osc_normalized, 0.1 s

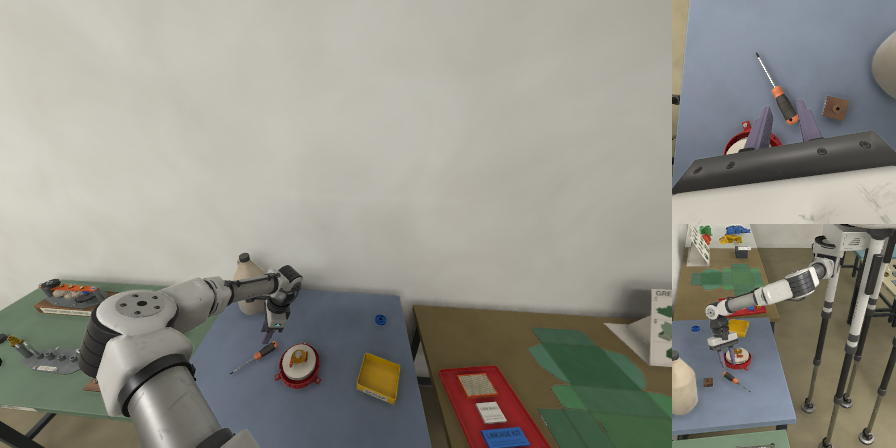R 713 220 87, -14 40 -91, 95 33 0, 34. Base. Camera 260 -1 744, 87 -1 -49, -1 -100 0

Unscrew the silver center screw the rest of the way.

[-0.005, -0.021, 0.040, -0.032, -0.017, -0.099, 0.75, 0.000, 0.000, 0.000]
